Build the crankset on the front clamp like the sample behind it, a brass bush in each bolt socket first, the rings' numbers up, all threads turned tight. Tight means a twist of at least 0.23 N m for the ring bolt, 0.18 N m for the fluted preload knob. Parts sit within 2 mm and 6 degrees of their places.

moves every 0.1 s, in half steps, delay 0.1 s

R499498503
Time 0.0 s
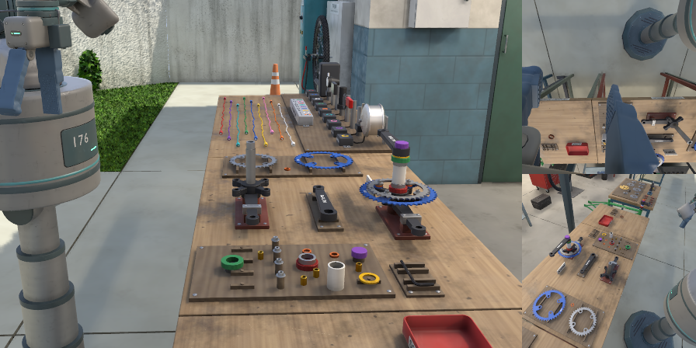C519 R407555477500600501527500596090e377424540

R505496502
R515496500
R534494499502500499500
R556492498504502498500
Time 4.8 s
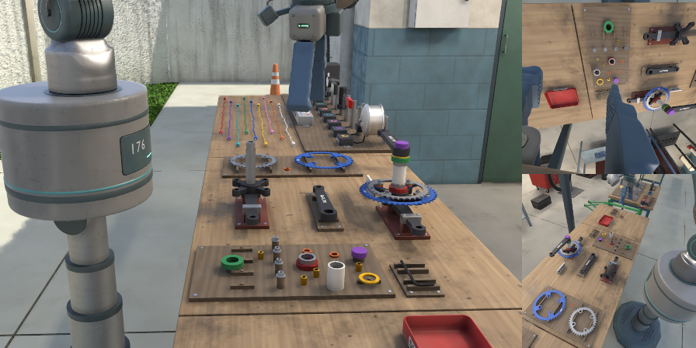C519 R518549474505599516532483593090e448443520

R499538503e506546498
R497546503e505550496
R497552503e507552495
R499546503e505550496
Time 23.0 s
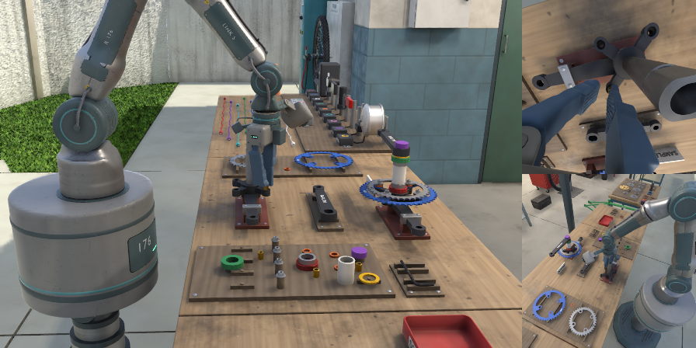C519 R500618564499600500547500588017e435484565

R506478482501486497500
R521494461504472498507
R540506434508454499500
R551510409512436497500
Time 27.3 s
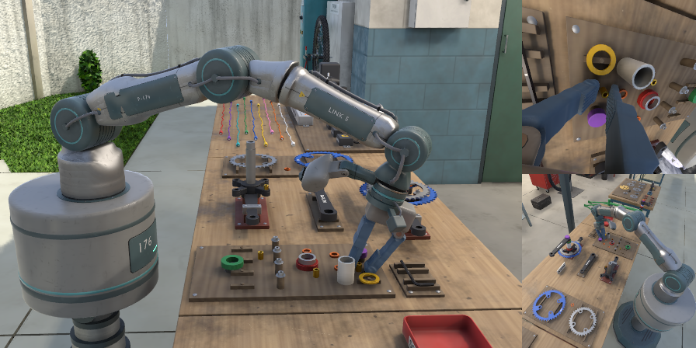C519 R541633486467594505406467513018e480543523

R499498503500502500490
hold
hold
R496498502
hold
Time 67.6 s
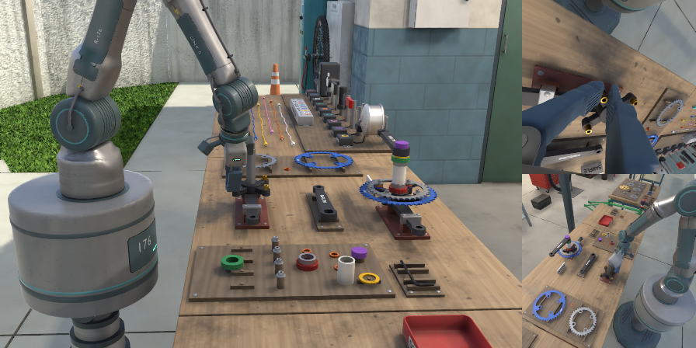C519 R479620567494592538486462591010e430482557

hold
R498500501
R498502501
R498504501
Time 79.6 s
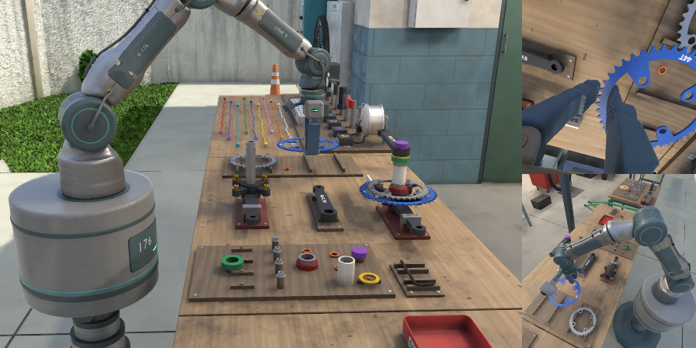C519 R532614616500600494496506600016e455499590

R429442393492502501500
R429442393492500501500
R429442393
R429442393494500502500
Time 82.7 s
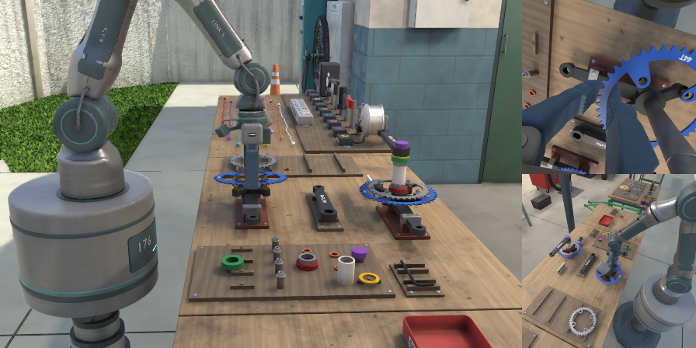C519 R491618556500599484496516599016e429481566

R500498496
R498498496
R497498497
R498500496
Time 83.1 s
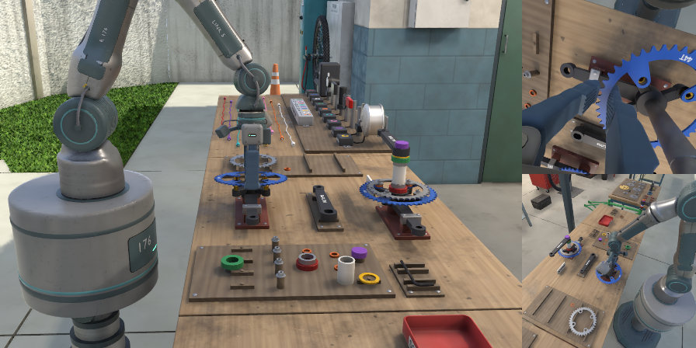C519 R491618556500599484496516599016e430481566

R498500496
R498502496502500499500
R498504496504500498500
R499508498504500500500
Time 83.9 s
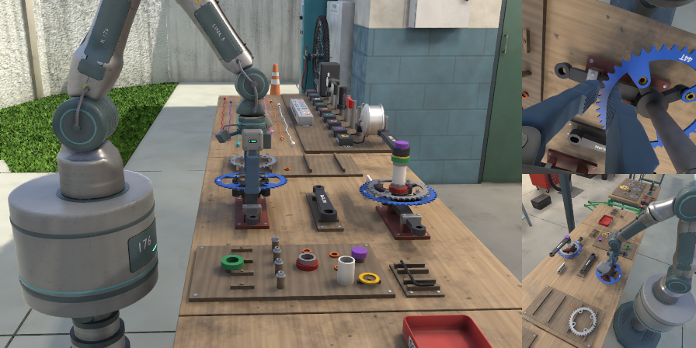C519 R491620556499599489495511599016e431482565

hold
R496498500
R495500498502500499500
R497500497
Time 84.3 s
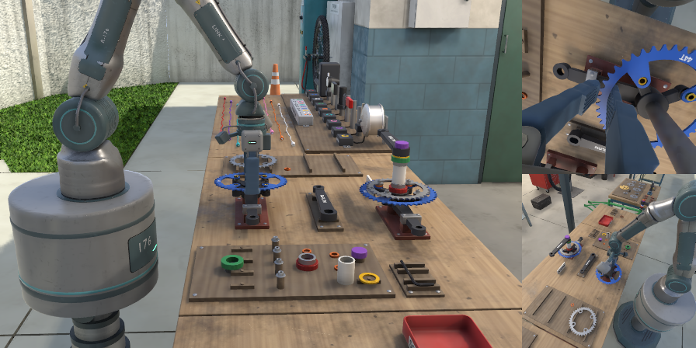C519 R491621556500599490496510599016e431482565

hold
R498500496501500502500
R499500498
hold
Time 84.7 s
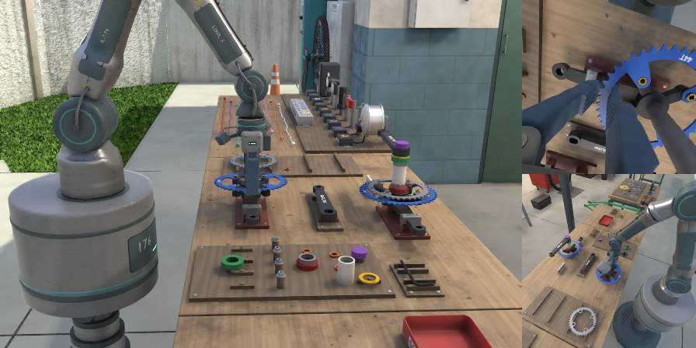C519 R491621556500600491496509599016e432482564

R498500501502500499500
hold
R497500499
hold
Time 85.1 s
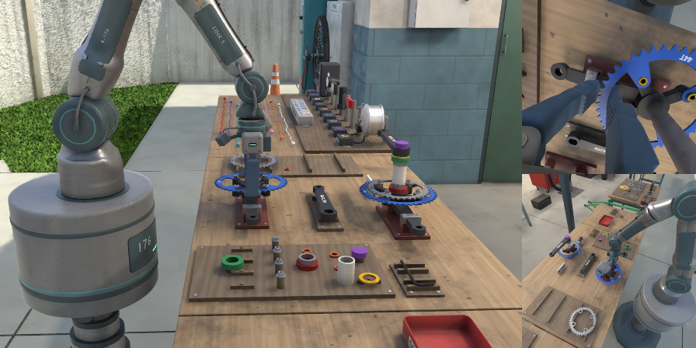C519 R491622556500600492496508600016e432482564

hold
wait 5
R497502499504500500500
R497506499506500500500
R497508499509498501500
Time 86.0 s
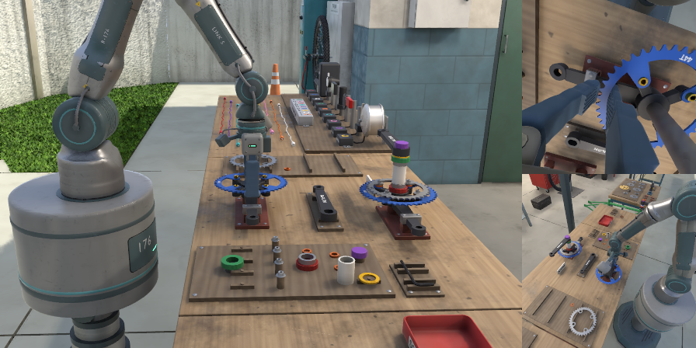C519 R491622556500600494496506600016e433482564

R497508499507498501510
hold
hold
hold
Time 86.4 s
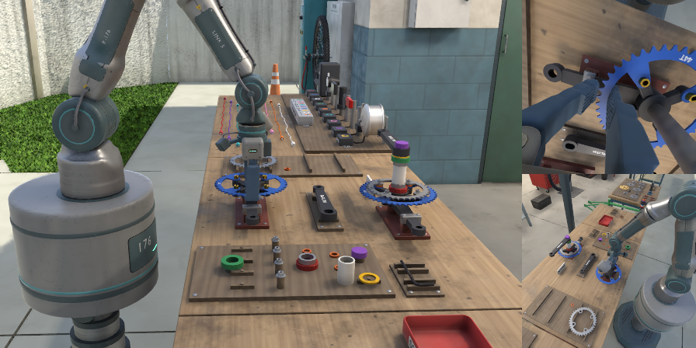C519 R491624556499600498495502600018e434483563

hold
R498498501
R497496503
R497494503
R498488501
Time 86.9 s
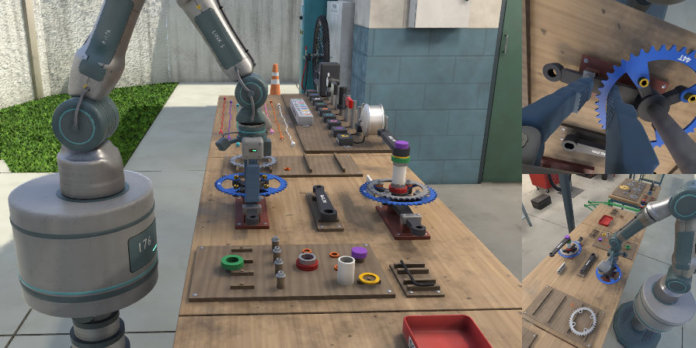C519 R491624556499600497495502600026e434483563

R497472499
R497460499
R498464501
R501478497500502500481
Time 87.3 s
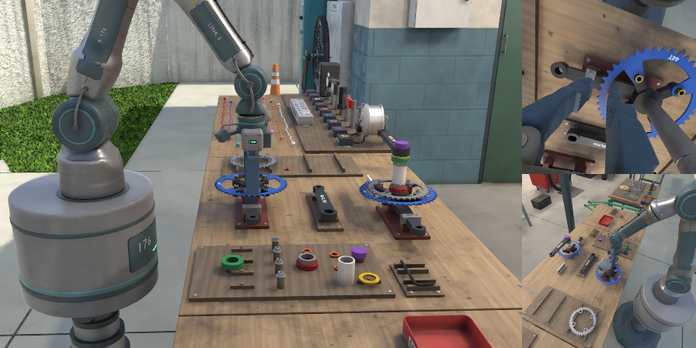C519 R491618556499600497495503600026e430481563

R513492479500512500500
R529504455500524500500
R552514426502540499500
R568522402502554499500
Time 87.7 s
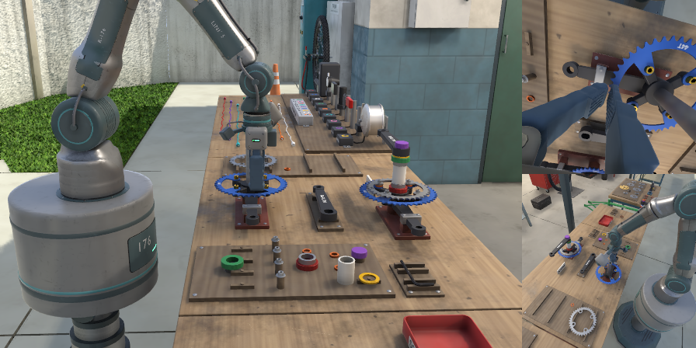C519 R494617552499600497504503600004e431482562

R576524390500560500500
R579522387500562500500
R579522387499562498500
R577522388498560496500
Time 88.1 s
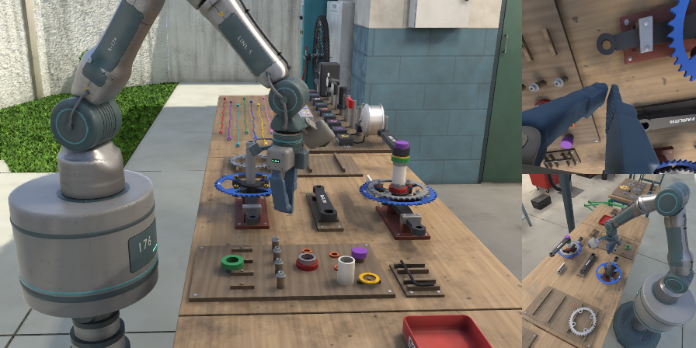C519 R512623527498600500549501587004e446490550

R576522390498560496500
R575522393499560498500
R567518407499552498500
R555514425497542497500
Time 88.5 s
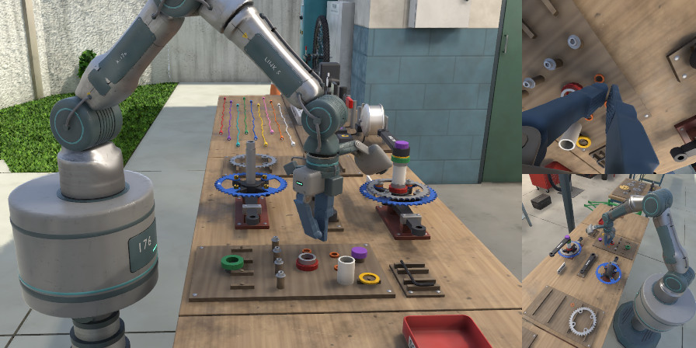C519 R526627507498600501578501562004e458503537

R538508450497530497500
R522506469497518499500
R512500486499508498500
R503498497
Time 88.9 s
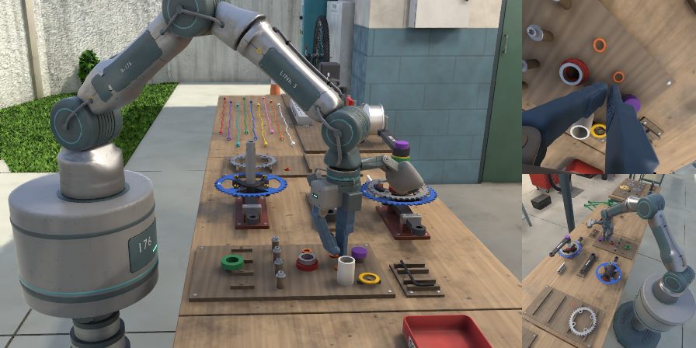C519 R535630494498600501591501542004e464512530

hold
hold
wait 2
R500496504
R500496506
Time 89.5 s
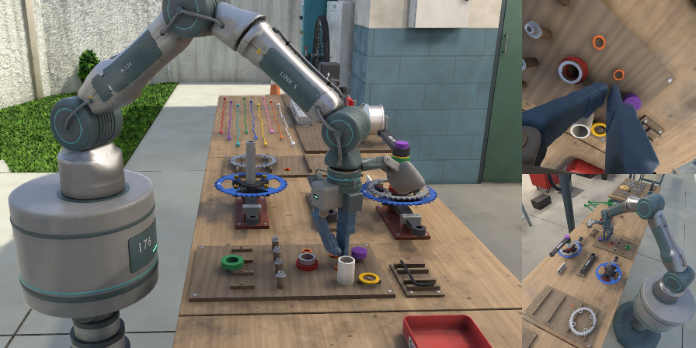C519 R535630493499600501591500541004e464512530

hold
hold
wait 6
R498506501
R498514501
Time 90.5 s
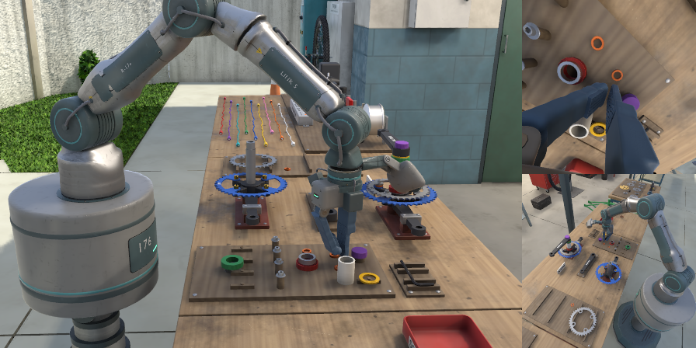C519 R535630494499600501591500541004e464512530

R498516501
R497512503
R494506511
R491500519
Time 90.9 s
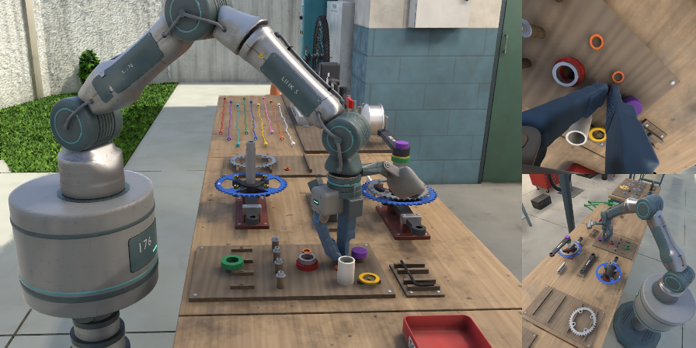C519 R535634494499600501591500541004e465514530

R484496535
R477498549
R476496551
R479496543
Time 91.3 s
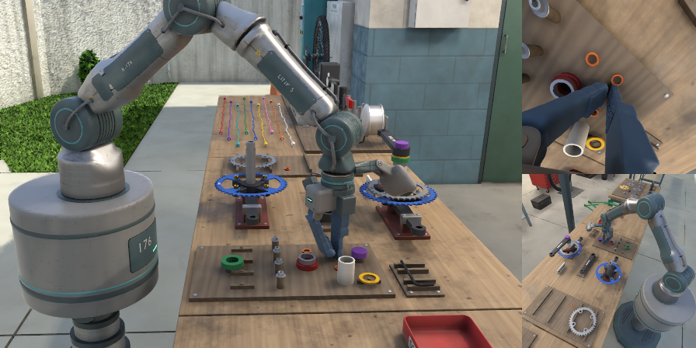C519 R532634501499600501591500541004e464510533

R484498530
R489500520500500500500
hold
hold
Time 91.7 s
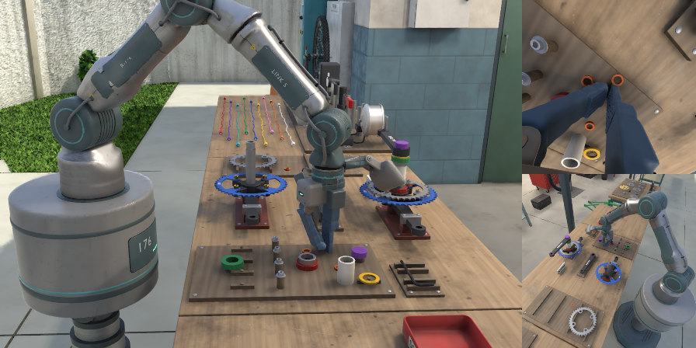C519 R529634507499600500591500541004e462507536

hold
R498496501
hold
hold
R498496501
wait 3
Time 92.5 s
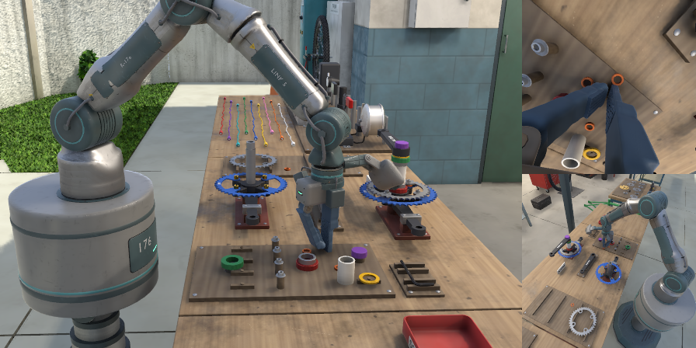C519 R529634508499600500591500541004e462507537

R499496498
R499490498
R499478498
R498470501500498500500
R498478505497482499500
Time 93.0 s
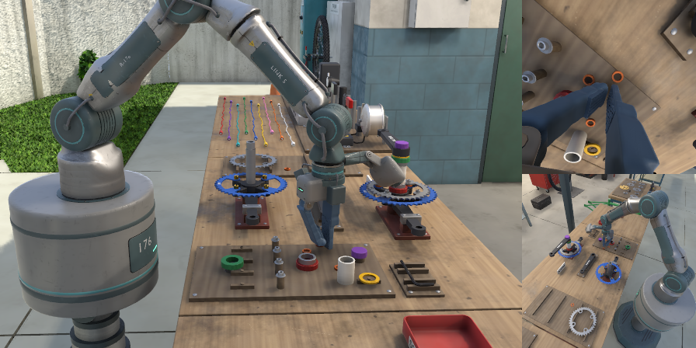C519 R529631507500600500591500541004e461506537

R499492513496462500522
R500498522493436499500
R501498528490416496500
R500498530491406493500
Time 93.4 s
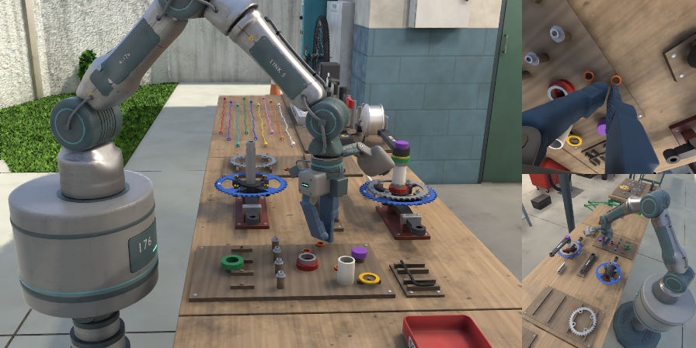C519 R529630509500600497577501564004e460504539

R500500530492406492500
R500498526495418493500
R498498522496434495500
R500498515498454496500
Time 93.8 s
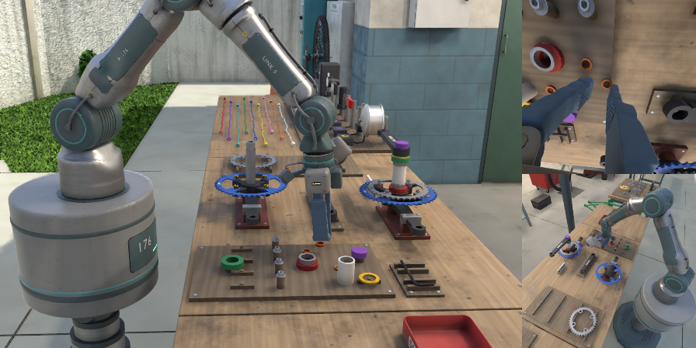C519 R530630516509599495516504599026e458501543

R500498511498472496500
R498498505499488498500
hold
hold
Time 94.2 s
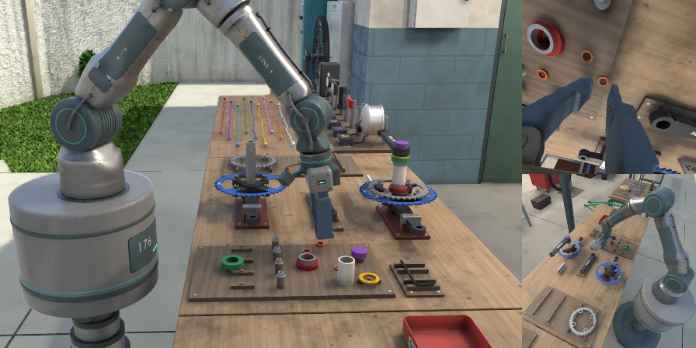C519 R530630518512599496497505600026e457499544

hold
hold
hold
R498500501
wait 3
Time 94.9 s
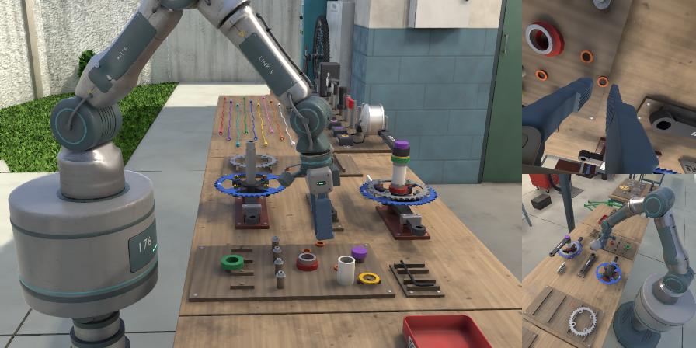C519 R530630518512599496498505600026e457500544

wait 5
R500502500500500500497
R501510497
R502516495
R502520495
R501516497
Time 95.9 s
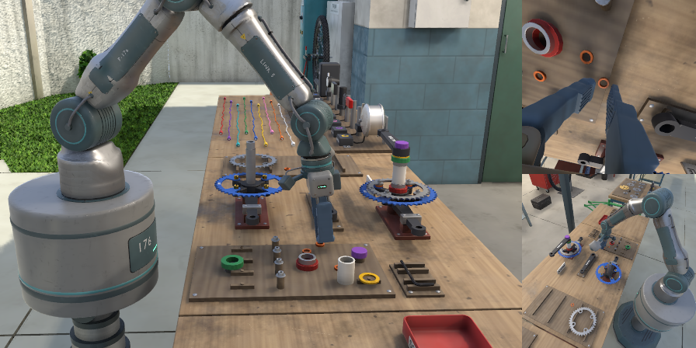C519 R530632517512599496498505600023e458501543

R499510498
R500504500
R498502501
hold
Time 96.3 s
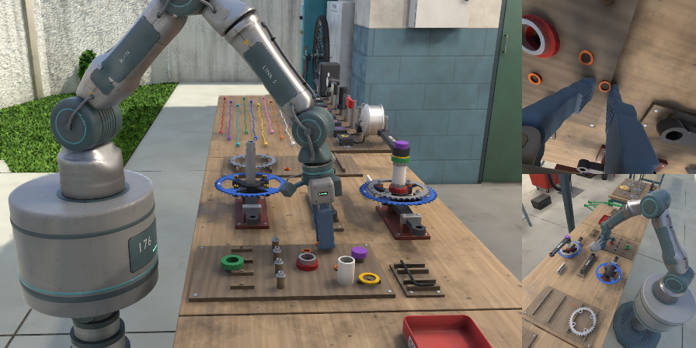C519 R531635516512599496498505600023e460503542

hold
R498498501500498500492
hold
hold
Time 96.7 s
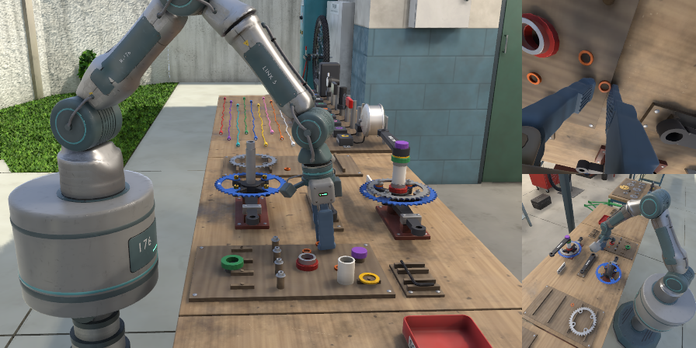C519 R531636516512599496497505600020e460503542

hold
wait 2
R498482501
R497468503
R488466522502498499500
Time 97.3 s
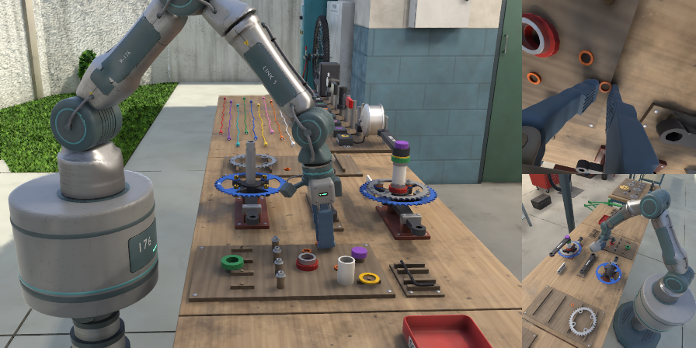C519 R531635516512599496497505600018e459502542

R477472549506496500500
R465466582509492501500
R451460607512488502500
R444454621514486503500
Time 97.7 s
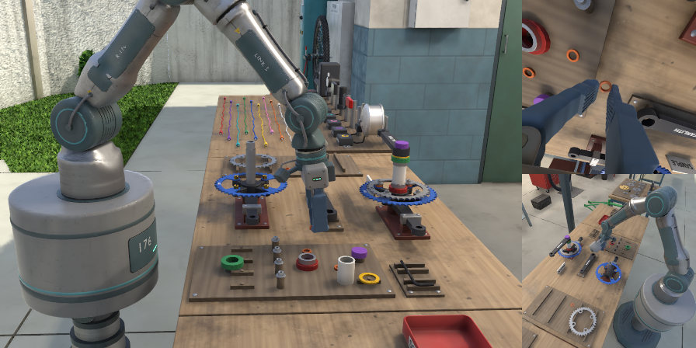C519 R527628526512599500494501600018e454496547

R445454623514486503500
R447454622514488503500
R447456617514488503500
R454462604514488503500
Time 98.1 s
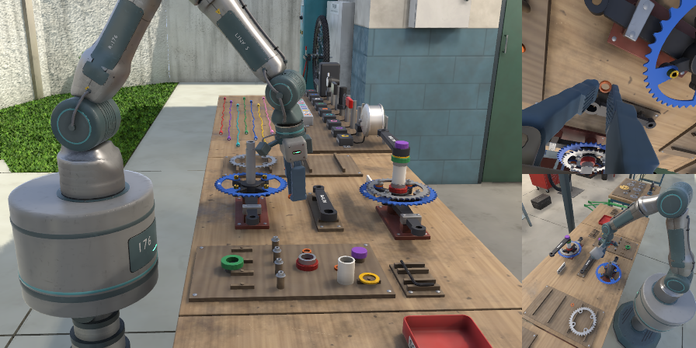C519 R517620548511599508486494599018e442487557

R461474583512490504500
R476494551508494503500
R487512525
R497514508
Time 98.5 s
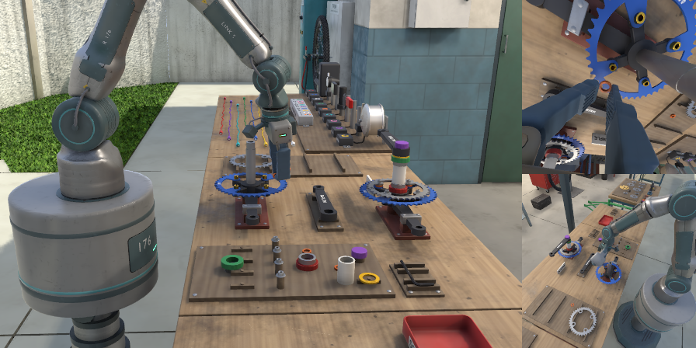C519 R509614568508598516479486597018e435483563

hold
R497498499502500499500
hold
hold
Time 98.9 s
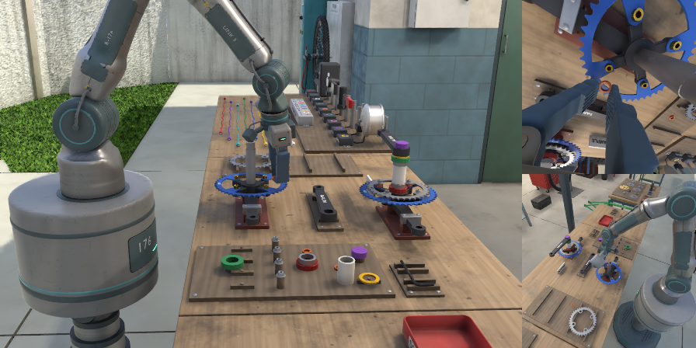C519 R508616570508598518478484596018e436484563

hold
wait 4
R488500498
R481502495
R474504494501500502500
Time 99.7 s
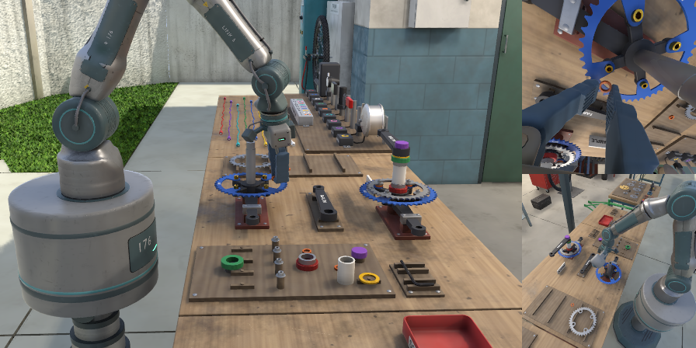C519 R508616570508598518478484596018e436484563

R474506494
R481508495
R488508496
R495506498
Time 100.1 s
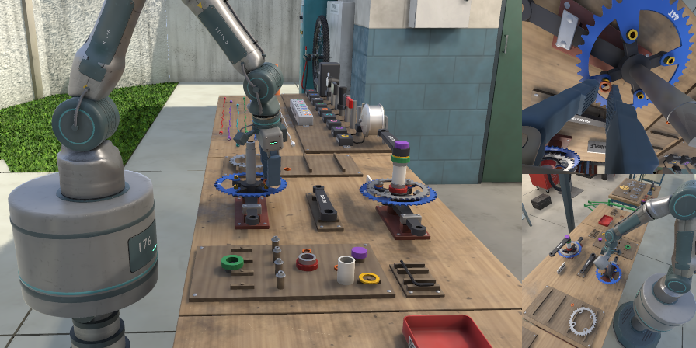C519 R503618569507598518478484596018e435483562

R496504500
R498502501
R497500503498500501497
hold
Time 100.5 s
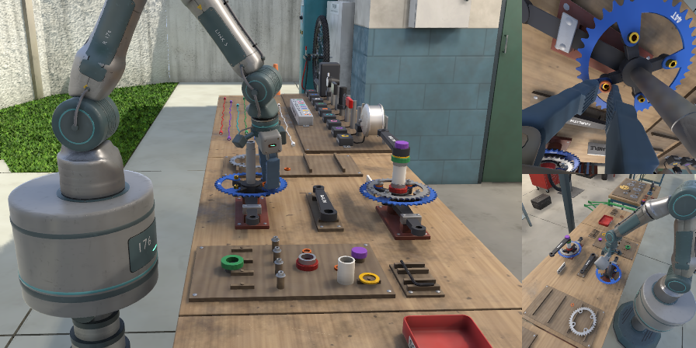C519 R502619568507598518478484596018e435484562

R497500503
R498502501
hold
R497502499
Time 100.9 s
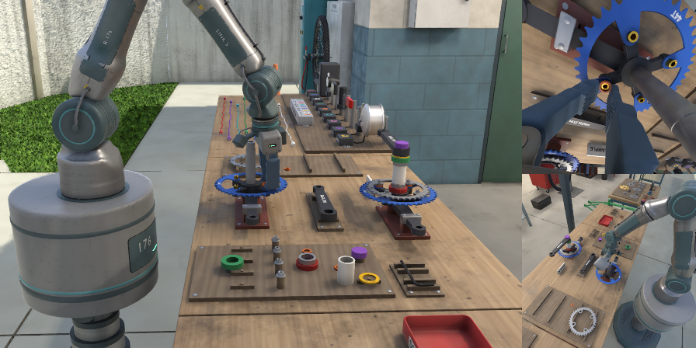C519 R502620569507598517478484596018e436484563

hold
hold
hold
hold
R497498499500500500506
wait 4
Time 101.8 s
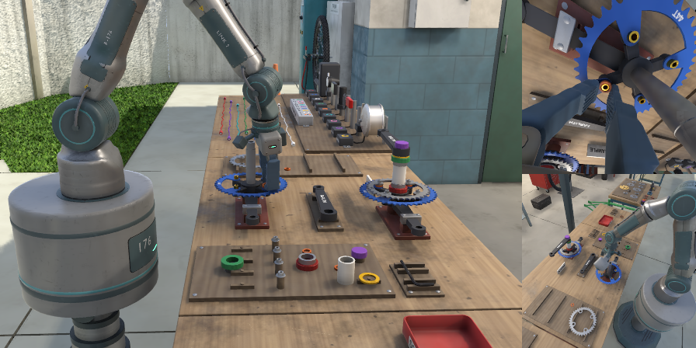C519 R502620569507598517478484596017e436484563

hold
R498498501
hold
R497494503
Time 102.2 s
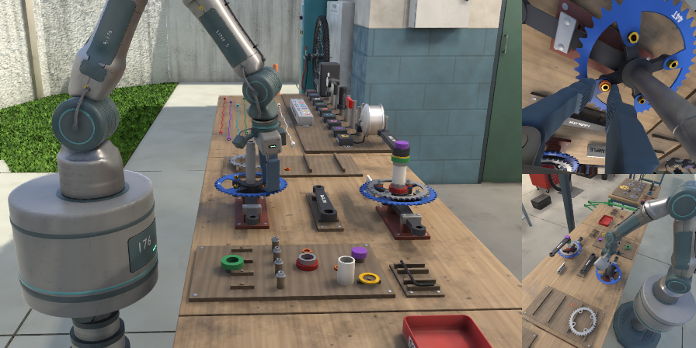C519 R502620569507598517478484596023e436484563

R496478500
R496462500502498499500
R501466519500488500500
R507484549496476502500
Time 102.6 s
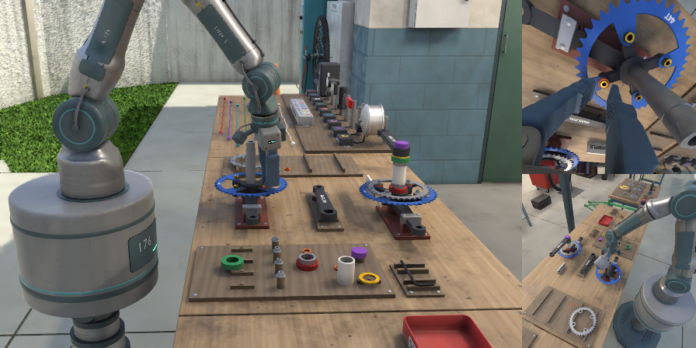C519 R502616569507598518478484596024e433482563

R517494588494460500500
R520494615492446501500
R522494630492440501500
R522498632494438500500
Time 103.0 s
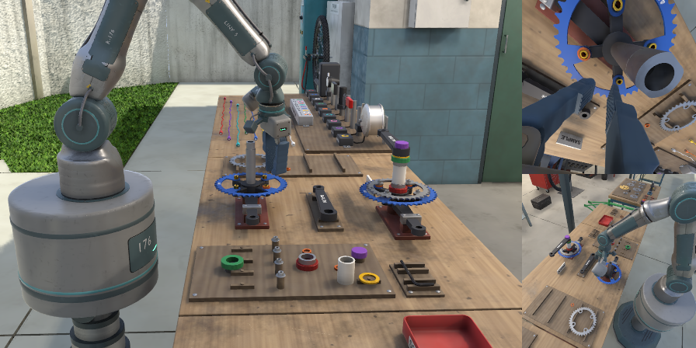C519 R505614582503599516458487590024e436484570

R522506630493438499500
R523514627492438497500
R523526627494438496500
R522534625496440495500
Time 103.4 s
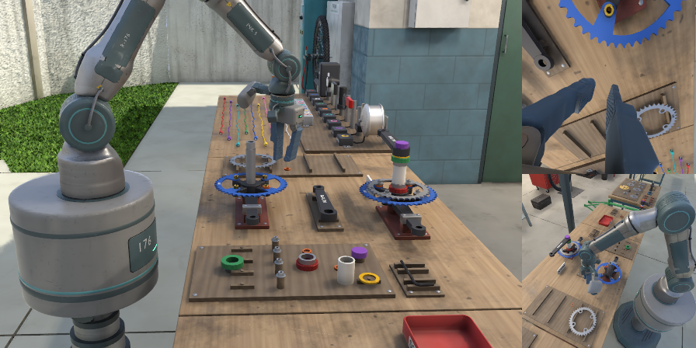C519 R511616612497600507419493558024e444490584

R522542621496442495500
R522544614496446495500
R519540598498452494500
R516532580500460494500
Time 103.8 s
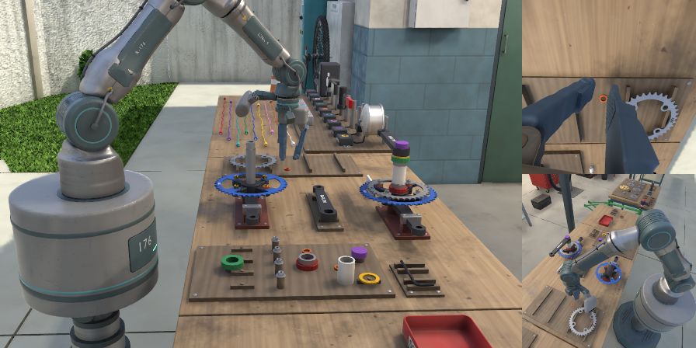C519 R516624638497600501402497520024e453501600

R510520554500472496500
R506512534501484497500
R502504516501492497500
hold
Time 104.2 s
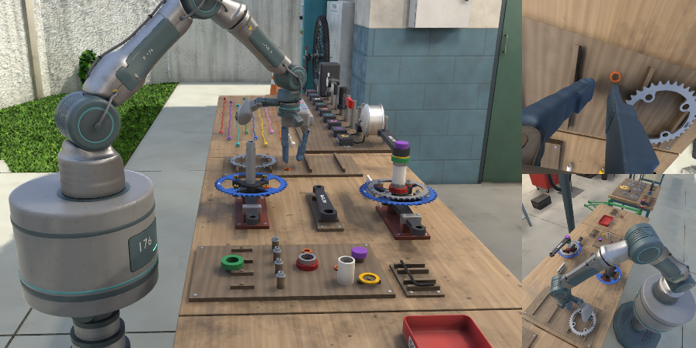C519 R519630651500600499400500498024e456508608

hold
hold
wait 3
R498496496
hold
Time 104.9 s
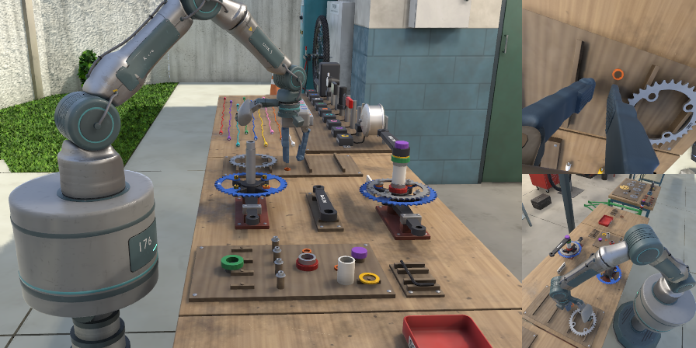C519 R520630652500600500400500497024e456508609

hold
hold
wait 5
R497506499
R497514499
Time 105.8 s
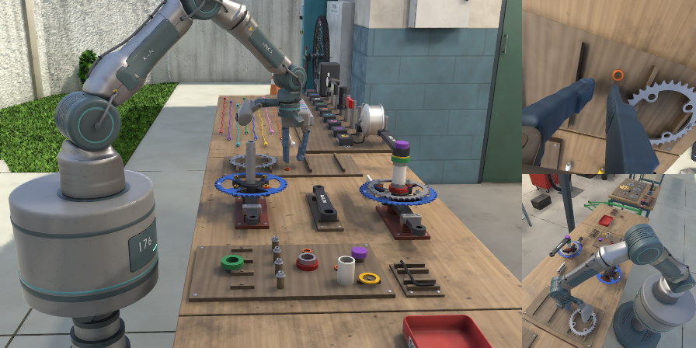C519 R520630651500600500400500497024e456508609

R496516500
R497512497
R496506491
R499500483
